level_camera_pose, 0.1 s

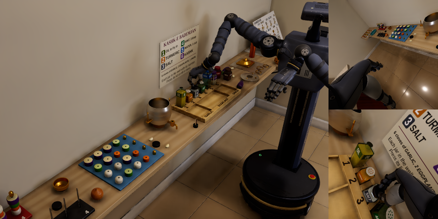R 210 1078 2017, 0 99 11, -100 -1 9, 9, tips 14 35 123, 23 58 124, 6 60 125, -10 40 66, -22 39 59. L 538 824 1455, 0 100 0, 85 0 52, 96, tips 15 12 123, 21 -106 124, 4 -106 125, -13 -107 122, -28 -104 102. Base. Camera 1192, 1 53 85, 100 -1 0
R552769754500599511400499509009t500500500i500500500m500500500r500500500l500500500 L635706614500600500585500552096t500500500i500500500m500500500r500500500l500500500 B500500500

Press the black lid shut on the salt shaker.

R552772754501599511400500509015t502497501i501506502 L634706614500600500585500552096
